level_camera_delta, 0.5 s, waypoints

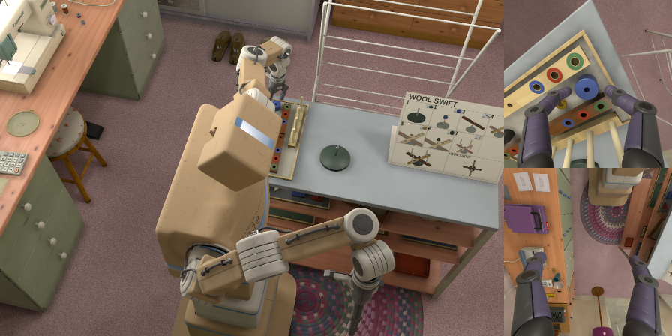R 245 1238 416, 3 100 -1, 23 0 97, 126, tips 0 -74 146, 0 74 147. L 100 1751 1436, 0 100 0, 68 0 73, 51, tips 0 34 146, 0 -34 146. Base. Camera 1793, 0 84 54, 100 0 0

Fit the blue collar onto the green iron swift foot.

R500500500500500500500t500500500i500500500 L500512498500500500495t500496500i500505500
